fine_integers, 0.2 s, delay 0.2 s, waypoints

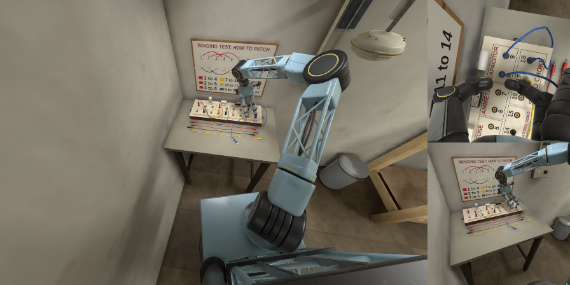R 834 -163 103, 4 -37 -93, -99 11 -9, 21, tips 0 -23 158, 30 125 157, 0 21 160, -30 124 157. Base. Camera 13 194 787, 58 -7 -81, -12 -99 0
83377,-16267,10299,19090,-21678,4514,2084,0,-2307,15774,3034,12502,15661,0,2107,15991,-3034,12439,15710,0,0,0

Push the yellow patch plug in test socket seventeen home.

83772,-15106,18146,18449,-23890,4494,2165,0,-2357,15729,3034,12497,15668,0,2078,16071,-3034,12456,15693,5,-1,2
